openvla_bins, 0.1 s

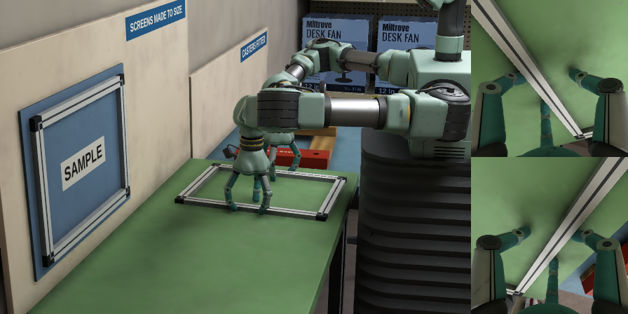R 119 42 2118, 0 95 32, 31 -31 90, 71, tips 0 -42 146, 33 29 146, -32 29 146. L 40 119 1890, 0 95 32, 30 -30 90, 75, tips 0 44 147, 35 -31 146, -35 -31 146. Base. Camera 1581, 0 -95 -32

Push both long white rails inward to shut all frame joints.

129 127 131 128 128 128 151 128 128 128 129 127 128 126 127 128 127 129 125 128 128 128 146 128 128 128 129 129 128 127 129 128 128 128 128
